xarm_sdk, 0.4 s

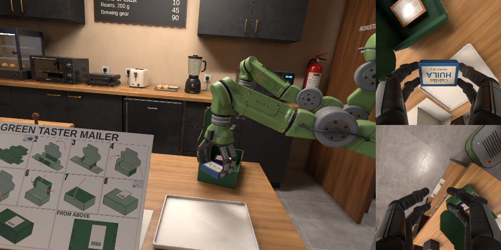R 575 -288 980, 10 7 -99, -73 68 -2, 34, tips 18 -25 146, 18 25 146, -18 25 147, -18 -25 146. L 575 175 901, 1 1 -100, -87 50 -1, 74, tips 18 45 146, 18 -45 147, -18 -44 147, -18 46 147. Base. Camera 450 873 1243, 30 -91 -28, -94 -34 8
right.set_servo_cartesian([575.3, -287.5, 979.9, -178.6, 7.1, -133.1])
right.set_gripper_position(229)
right.move_thumb(18.2, -25.1, 146.2)
right.move_index(18.4, 24.8, 146.3)
right.move_middle(-18.4, 24.7, 146.6)
right.move_ring(-18.4, -24.7, 146.5)
left.set_servo_cartesian([574.8, 174.6, 901.0, -179.7, 0.6, -119.7])
left.set_gripper_position(498)
left.move_thumb(18.3, 45.2, 146.4)
left.move_index(18.4, -44.7, 146.7)
left.move_middle(-18.4, -43.8, 146.6)
left.move_ring(-18.4, 46.0, 146.6)
base.move(0.0, 0.0, 0.0)

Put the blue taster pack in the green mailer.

right.set_servo_cartesian([575.3, -287.6, 979.8, -178.5, 7.2, -133.1])
right.move_index(18.4, 24.9, 146.2)
right.move_middle(-18.4, 24.8, 146.5)
right.move_ring(-18.4, -24.5, 146.4)
left.set_servo_cartesian([575.7, 66.5, 902.8, -179.8, -0.1, -96.9])
left.set_gripper_position(397)
left.move_thumb(18.4, 34.7, 145.6)
left.move_index(18.4, -26.8, 145.4)
left.move_middle(-18.4, -27.2, 144.7)
left.move_ring(-18.4, 27.0, 144.5)
